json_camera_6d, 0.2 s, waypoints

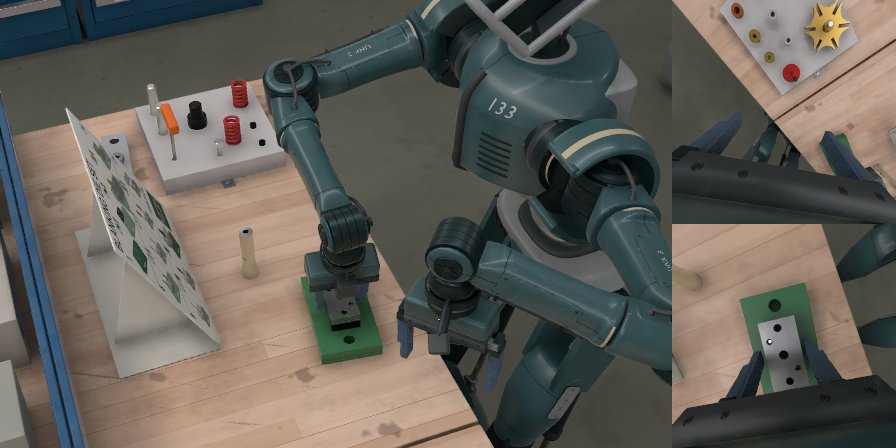R 6 119 1787, -3 53 84, 98 -16 13, 60. L 147 182 1432, 3 73 68, -88 -31 37, 110. Base. Camera 1343, -3 -74 -67
{"right": {"position": [0.006, 0.119, 1.787], "rotation": [-0.203, -0.830, 0.519, 0.979, -0.159, 0.130], "gripper": 0.060}, "left": {"position": [0.147, 0.182, 1.432], "rotation": [-0.480, 0.610, -0.631, -0.877, -0.310, 0.368], "gripper": 0.110}, "base": [0.000, 0.000, 0.000]}

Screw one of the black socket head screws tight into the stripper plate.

{"right": {"position": [0.006, 0.107, 1.779], "rotation": [-0.203, -0.830, 0.519, 0.979, -0.159, 0.130], "gripper": 0.060}, "left": {"position": [0.147, 0.182, 1.432], "rotation": [-0.480, 0.610, -0.631, -0.877, -0.310, 0.368], "gripper": 0.110}, "base": [0.000, 0.000, 0.000]}
